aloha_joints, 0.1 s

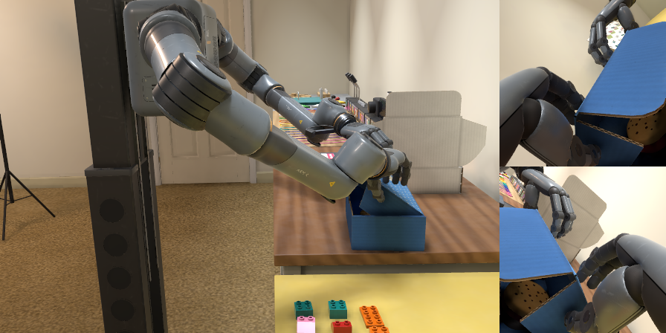R joints 25 75 -63 107 -1 17 61, 510 -143 919, 22 46 -86, 49 71 50, 39, tips 16 22 123, 26 75 125, 6 79 125, -15 76 121. L joints 27 62 -63 108 -19 1 65, 519 49 920, 36 -39 -85, -40 76 -52, 36, tips 16 -22 123, 26 -74 125, 6 -74 124, -15 -73 121. Torso joints 709. Base. Camera 297 -1220 1247, -7 97 -25, 100 6 -4
[0.463, 1.074, -1.102, 1.894, -0.336, 0.024, 1.130, 0.37, 0.016, -0.022, 0.123, 0.026, -0.074, 0.125, 0.006, -0.074, 0.124, -0.015, -0.073, 0.121, 0.432, 1.307, -1.099, 1.875, -0.013, 0.303, 1.057, 0.40, 0.016, 0.022, 0.123, 0.026, 0.075, 0.125, 0.006, 0.079, 0.125, -0.015, 0.076, 0.121, 0.709, 0.000, 0.000, 0.000]

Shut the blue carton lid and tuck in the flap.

[0.646, 1.151, -1.279, 1.911, -0.304, 0.003, 1.187, 0.45, 0.016, -0.018, 0.123, 0.026, -0.078, 0.124, 0.006, -0.079, 0.125, -0.016, -0.080, 0.121, 0.589, 1.360, -1.251, 1.878, -0.076, 0.294, 1.159, 0.45, 0.017, 0.020, 0.123, 0.026, 0.078, 0.125, 0.006, 0.080, 0.124, -0.015, 0.079, 0.121, 0.709, 0.000, 0.000, 0.000]
